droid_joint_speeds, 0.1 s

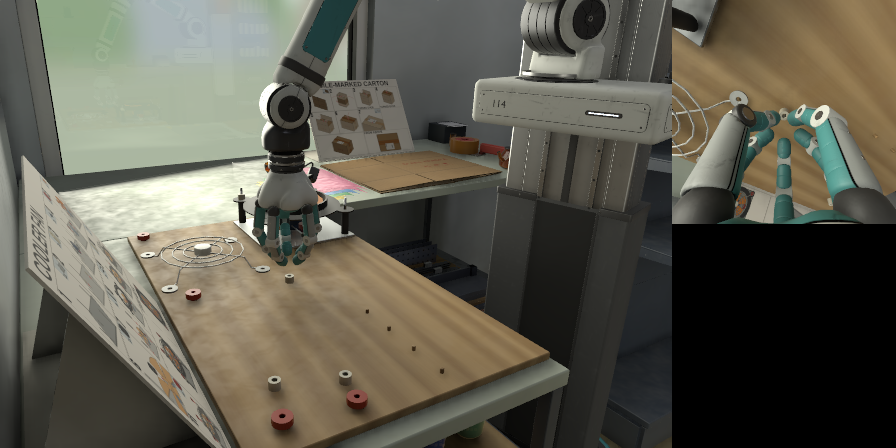R joints 25 49 103 0 28 -83, 529 -220 887, -1 0 -100, 53 85 0, 26, tips 0 -21 146, 20 -6 146, 12 18 146, -12 17 147, -20 -7 147. Torso joints 809. Base. Camera 1072 445 1243, -66 -67 -33, -71 70 1

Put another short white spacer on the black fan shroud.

[-0.01, 0.19, -0.07, 0.00, -0.12, 0.01, 0.83, 0.000, 0.000, 0.000, 0.000, 0.000, 0.000, 0.000, 0.000, 0.000, 0.000, 0.000, 0.000, 0.000, 0.000, 0.000, 0.001, 0.000, 0.000, 0.00]
